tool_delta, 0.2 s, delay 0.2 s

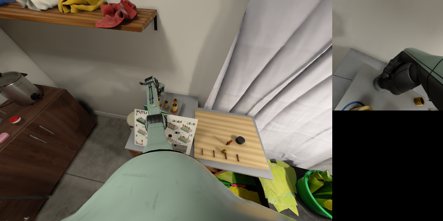R -59 747 750, 0 100 1, 45 -1 89, 0, tips 19 46 148, 31 68 150, 8 63 149, -13 51 68. Base. Camera 1648, 2 80 60, 100 -2 0

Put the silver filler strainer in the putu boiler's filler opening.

R500500502500500500500t501504499i499496499m500500500r500500500
